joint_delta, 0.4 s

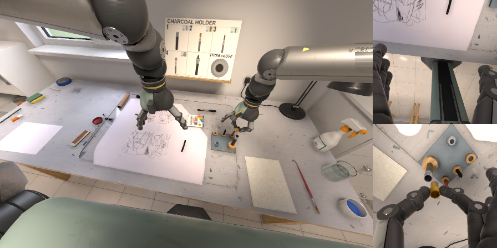R joints 120 33 -123 106 -68 19 114, 523 -187 186, 0 0 -100, 70 72 0, 11, tips 0 -15 144, 23 78 145, 0 13 146, -23 85 142. L joints 142 32 -112 128 -69 38 -86, 391 125 323, 0 0 -100, 0 -100 0, 126, tips 0 76 145, 23 -74 147, 0 -74 147, -23 -74 147. Torso joints 688. Base. Camera 130 9 650, 63 8 -77, 13 -99 0

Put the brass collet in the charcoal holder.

R493516487520509483502489t500509496i500500500m500485494r500504497 L500500500500500500501500 B500500500
